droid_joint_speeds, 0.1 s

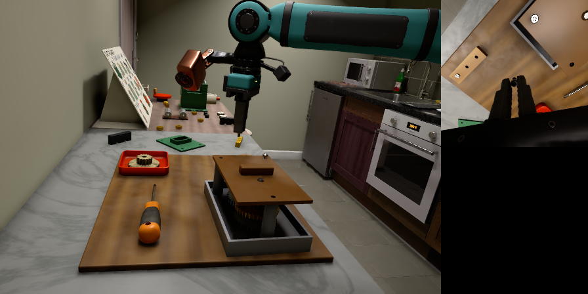R joints 15 10 80 0 89 2, 738 -186 153, 0 0 -100, 30 95 0, 10. Camera 775 509 334, 0 -95 -32, -100 -4 9

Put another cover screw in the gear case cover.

[-0.28, 0.06, -0.10, 0.00, 0.03, 0.28, 1.00]
